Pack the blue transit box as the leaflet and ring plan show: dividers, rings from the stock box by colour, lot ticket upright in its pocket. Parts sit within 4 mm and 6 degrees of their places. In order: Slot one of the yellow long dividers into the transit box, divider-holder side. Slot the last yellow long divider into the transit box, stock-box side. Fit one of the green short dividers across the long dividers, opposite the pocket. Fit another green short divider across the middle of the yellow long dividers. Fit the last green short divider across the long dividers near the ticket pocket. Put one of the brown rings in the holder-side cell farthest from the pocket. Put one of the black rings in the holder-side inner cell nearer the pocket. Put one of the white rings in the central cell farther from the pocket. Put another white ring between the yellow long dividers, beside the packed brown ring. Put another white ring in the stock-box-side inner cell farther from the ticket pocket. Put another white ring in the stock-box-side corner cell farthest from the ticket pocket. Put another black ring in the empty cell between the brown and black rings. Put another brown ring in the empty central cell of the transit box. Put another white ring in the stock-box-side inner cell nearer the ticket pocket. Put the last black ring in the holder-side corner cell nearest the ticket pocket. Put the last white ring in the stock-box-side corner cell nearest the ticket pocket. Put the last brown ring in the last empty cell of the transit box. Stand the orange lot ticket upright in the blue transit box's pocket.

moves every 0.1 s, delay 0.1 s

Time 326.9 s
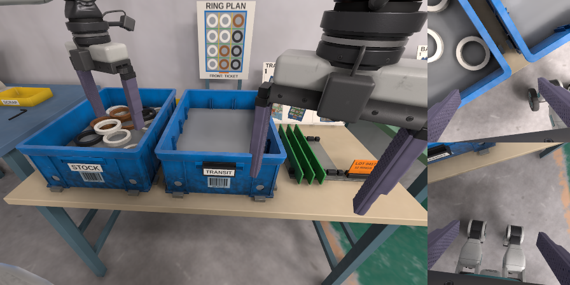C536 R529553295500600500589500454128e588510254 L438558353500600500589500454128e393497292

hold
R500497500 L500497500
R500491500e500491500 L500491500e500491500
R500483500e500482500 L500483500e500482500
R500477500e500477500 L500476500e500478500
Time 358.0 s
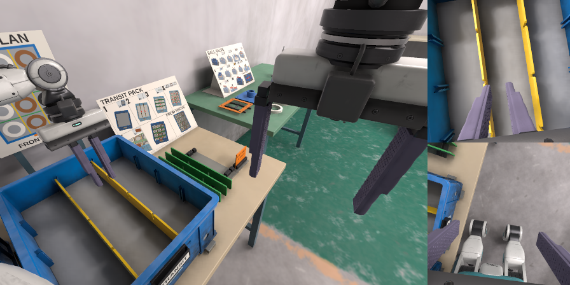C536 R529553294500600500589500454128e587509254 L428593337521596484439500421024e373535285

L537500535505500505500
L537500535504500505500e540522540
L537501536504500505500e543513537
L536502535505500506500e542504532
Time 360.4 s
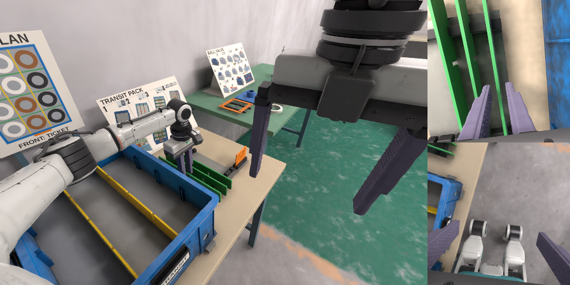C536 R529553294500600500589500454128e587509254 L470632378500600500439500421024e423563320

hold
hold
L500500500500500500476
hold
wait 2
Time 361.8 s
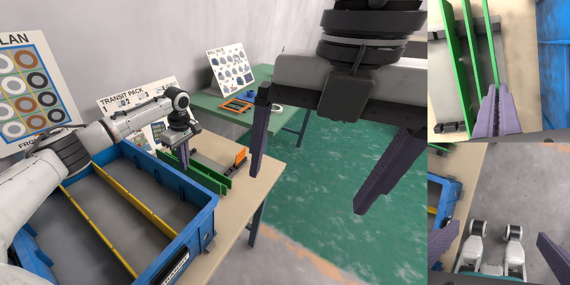C536 R529553294500600500589500454128e587509254 L469618378500600501441501419004e420559321

L489446494499492500500e492477502
L485448493499490501500e489474500
L479455491500487501500e483474497
L474466488500483500500e476476493
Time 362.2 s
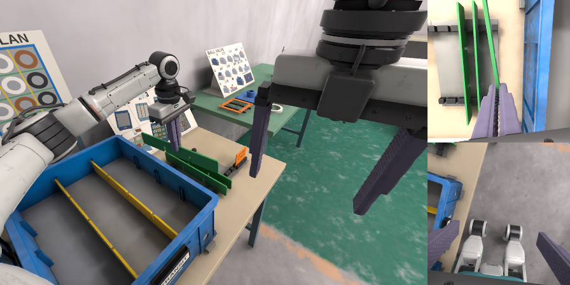C536 R529553294500600500589500454128e587510254 L465598376501600501450501413004e416548321

L472480486499481500500e471481488
L471492486499481500500e472491486
L472498487499481500500e475499486
L472500487499481500500e476501485
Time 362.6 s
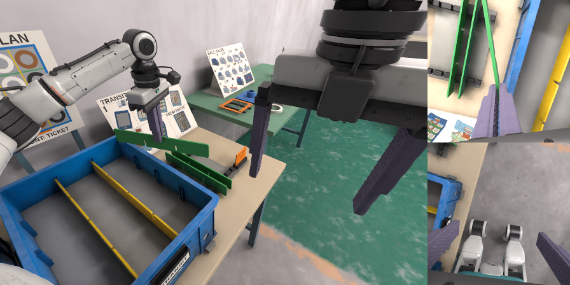C536 R529553294500600500589500454128e587510254 L452585369500600501477501403004e404541317

L471500486499481500500e475500483
L471501486500481500500e475498482
L471502487500481500500
L472501487499482500500
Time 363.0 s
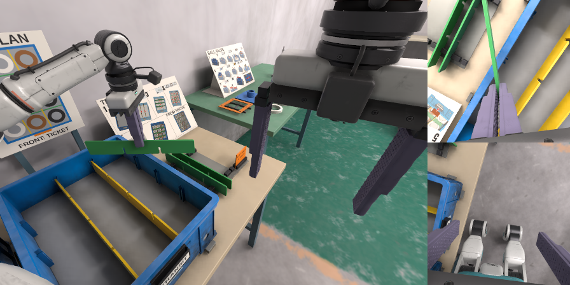C536 R529553294500600500589500454128e587510254 L440585363500600501507501400004e393541309

L471502486499481500500
L471503486500481500500
L471503486500481500500
L472503486499481500500
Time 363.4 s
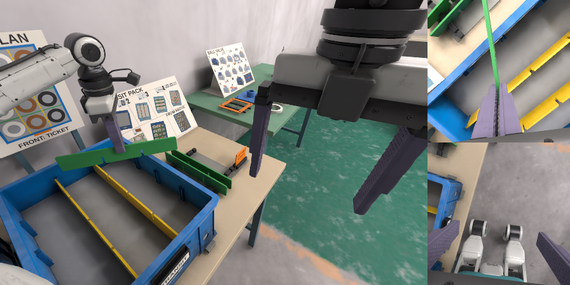C536 R529553294500600500589500454128e587509254 L427586357500600501535501406004e383540300

L472503486499481500500
L471503487500481500500
L471503487500482500500
L472503486500482500500
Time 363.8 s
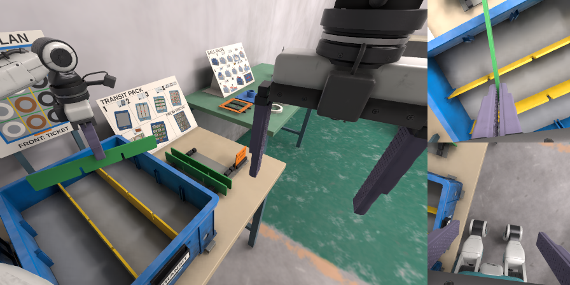C536 R529553294500600500589500454128e587509254 L414587351500600500561500421004e376538289

L476502488500484500500
L482502492500488500500
L489501495499493500500
hold
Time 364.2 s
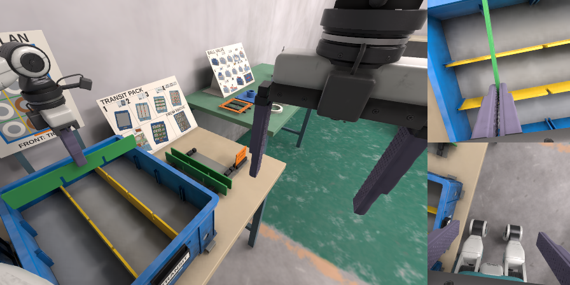C536 R529553294500600500589500454128e587509254 L404588346500600501578500437004e371536280

L499500500500499500500
hold
hold
L500509500
